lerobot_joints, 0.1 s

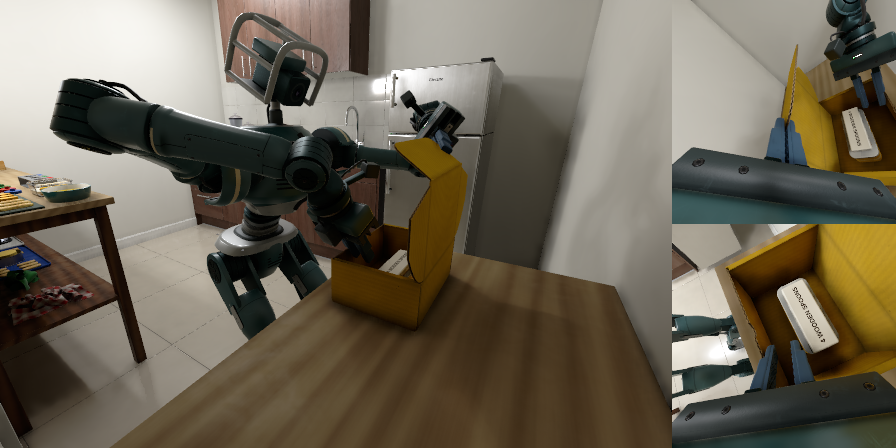R joints -49 127 47 105 -41 54 -55, 461 -179 79, 7 56 -83, 99 -13 0, 20. L joints 83 31 -58 103 -107 47 -44, 538 -36 257, 51 -81 -29, -57 -7 -82, 2. Torso joints 281. Base. Camera 745 -599 313, -60 73 -33, 77 64 0
{"right_j1.pos": -49.4, "right_j2.pos": 126.7, "right_j3.pos": 47.0, "right_j4.pos": 104.6, "right_j5.pos": -41.4, "right_j6.pos": 53.6, "right_j7.pos": -54.8, "right_grip.pos": 18, "left_j1.pos": 82.7, "left_j2.pos": 30.7, "left_j3.pos": -58.0, "left_j4.pos": 102.8, "left_j5.pos": -106.6, "left_j6.pos": 47.3, "left_j7.pos": -44.0, "left_grip.pos": 2, "t1.pos": 281.2, "forward.pos": 0.0, "left.pos": 0.0, "turn_left.pos": 0.0}

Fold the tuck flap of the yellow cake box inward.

{"right_j1.pos": -49.4, "right_j2.pos": 126.7, "right_j3.pos": 46.9, "right_j4.pos": 104.7, "right_j5.pos": -41.4, "right_j6.pos": 53.6, "right_j7.pos": -54.8, "right_grip.pos": 18, "left_j1.pos": 80.3, "left_j2.pos": 32.2, "left_j3.pos": -59.1, "left_j4.pos": 106.8, "left_j5.pos": -115.6, "left_j6.pos": 42.4, "left_j7.pos": -45.8, "left_grip.pos": 0, "t1.pos": 281.3, "forward.pos": 0.0, "left.pos": -0.3, "turn_left.pos": 0.0}
